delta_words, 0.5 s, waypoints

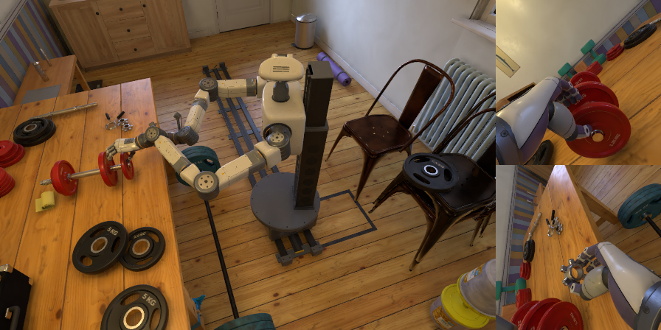R -524 938 1033, -97 11 -21, -11 57 81, 39, tips 14 26 124, 21 76 125, 4 84 125, -12 76 122, -28 78 109. L -628 899 888, -55 83 -13, 83 56 7, 54, tips 15 -9 124, 21 -78 125, 4 -78 125, -13 -78 122, -28 -80 109. Base. Camera 1806, -4 74 67, 100 6 0

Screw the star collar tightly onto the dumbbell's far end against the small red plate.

R right 0 tipaway 0 close 16t502531489i498488498m502480495r500500500l500500500 L left 6 up 9 near 2 tipnear 3 ccw 1 tipleft 15 open 9t500501500i500492500m500491500r500492500l500492500 B500500500
